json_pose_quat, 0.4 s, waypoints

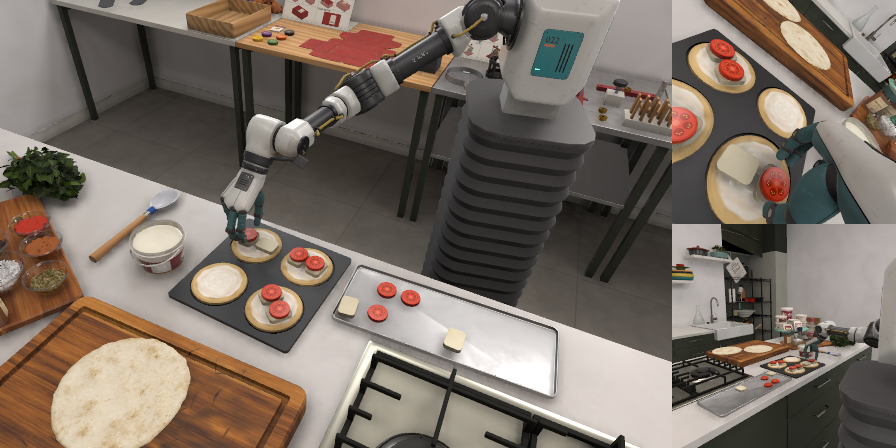R 468 -632 49, 0 0 -100, 96 -28 0, 48, tips 14 15 124, 24 78 126, 6 78 125, -10 41 61, -21 40 56. Base. Camera 1235 -316 758, -76 -11 -64, -20 98 6
{"arm": {"position": [0.468, -0.632, 0.049], "rotation": [0.000, -0.800, -0.599, 0.003], "gripper": 0.048, "thumb": [0.014, 0.015, 0.124], "index": [0.024, 0.078, 0.126], "middle": [0.006, 0.078, 0.125], "ring": [-0.010, 0.041, 0.061], "little": [-0.021, 0.040, 0.056]}, "base": [0.000, 0.000, 0.000]}

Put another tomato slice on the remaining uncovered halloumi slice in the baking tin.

{"arm": {"position": [0.497, -0.495, 0.065], "rotation": [0.000, -0.791, -0.611, 0.000], "gripper": 0.051, "thumb": [0.015, 0.013, 0.124], "index": [0.024, 0.080, 0.126], "middle": [0.006, 0.080, 0.125], "ring": [-0.010, 0.040, 0.065], "little": [-0.021, 0.039, 0.059]}}
